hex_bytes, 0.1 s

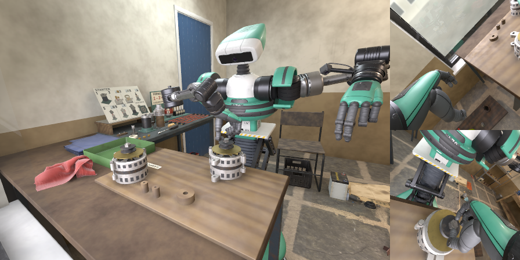R 111 224 671, 0 100 -1, 83 0 56, 12, tips 17 27 107, 18 65 108, 6 43 74, -10 40 66, -21 40 59. L 399 151 476, 0 100 -1, 73 1 68, 68, tips 15 -5 124, 24 -88 125, 6 -88 125, -10 -40 66, -21 -39 59. Base. Camera 371, -1 25 97, 100 5 0

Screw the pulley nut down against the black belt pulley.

80B808807800800800EA08008008008008008008008008008008008008008008008008008008008008004B0800800800800800800800800800800800800800800800800800800
